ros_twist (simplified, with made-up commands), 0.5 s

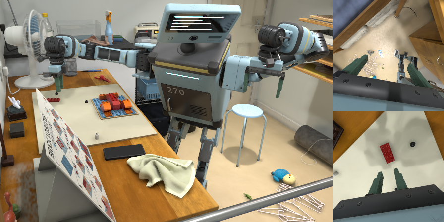R 409 -536 83, 0 1 -100, -92 -40 0, 31. L 333 384 227, 0 0 -100, 0 -100 0, 110. Base. Camera 1498 499 645, -83 -36 -42, -41 91 5

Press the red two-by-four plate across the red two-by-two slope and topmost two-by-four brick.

right_twist: {linear: {x: 0.013, y: -0.075, z: -0.054}, angular: {x: 0.01, y: 0.01, z: 0.24}}
right_gripper: {position: 0.031}
left_twist: {linear: {x: 0.000, y: 0.000, z: 0.000}, angular: {x: 0.00, y: 0.00, z: 0.00}}
left_gripper: {position: 0.110}
cmd_vel: {linear: {x: 0.000, y: 0.000}, angular: {z: 0.000}}
